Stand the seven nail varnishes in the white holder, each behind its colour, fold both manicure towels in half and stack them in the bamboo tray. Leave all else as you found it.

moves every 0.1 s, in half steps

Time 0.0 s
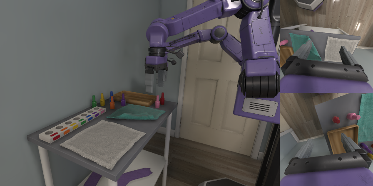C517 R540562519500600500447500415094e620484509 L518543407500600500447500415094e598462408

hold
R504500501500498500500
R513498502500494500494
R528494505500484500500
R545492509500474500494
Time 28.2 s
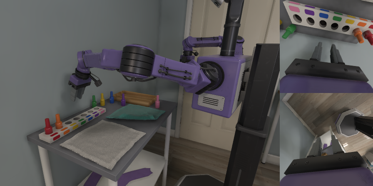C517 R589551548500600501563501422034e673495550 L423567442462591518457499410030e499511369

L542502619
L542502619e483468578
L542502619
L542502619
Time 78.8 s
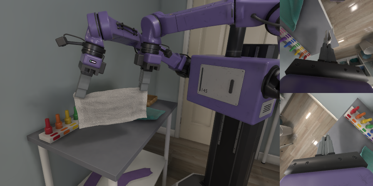C517 R455539367469594486459500591003e509499450 L505540390484599500540506409003e587479351

R500500500
hold
hold
B500500496
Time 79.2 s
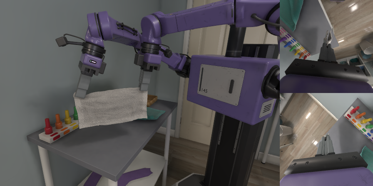C517 R455539367469594486459500591003e509499450 L505540390484599500540506409003e587479351

B500500488
B500500477
B500500466
R498500503 B500500456
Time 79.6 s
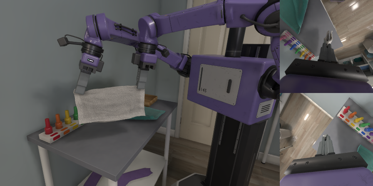C517 R451539380468594489466499594003e510499456 L502540399484599501533507406003e582479353

R498500503 B500500447
L501498503 B500500440
R499498502 B500500433
R501498503 B500500428
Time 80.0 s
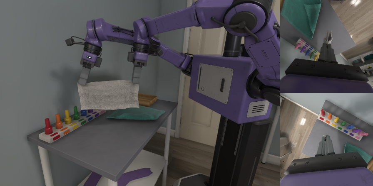C517 R444540407466594494481500598003e515499474 L497539417485599504518507402003e568479360

B500500423
R501500503 B500500421
R499500502 B500500419
L502500501 B500500418
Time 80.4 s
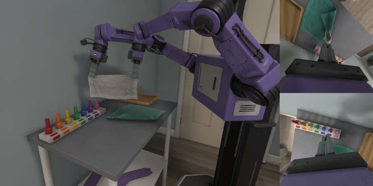C517 R442540453466594503507500600003e526499497 L496539449486599507492506401003e552479373

R500500500500502500500 B500500419
B500500422
B500500427
B500500432
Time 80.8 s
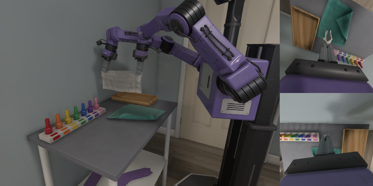C517 R450540492468594510530500596003e543499516 L502540476488599510470506405003e539479389

B500500439
R499498497 B500500446
B500500455
B500500464
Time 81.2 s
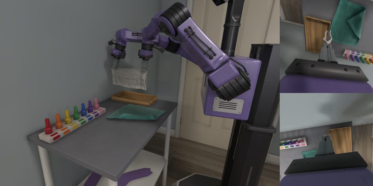C517 R459539514469594514543500590003e557499526 L508540491490599512457506410003e532479403

L499498497 B500500474
R497500498 B500500485
R496500495 L499498494
hold
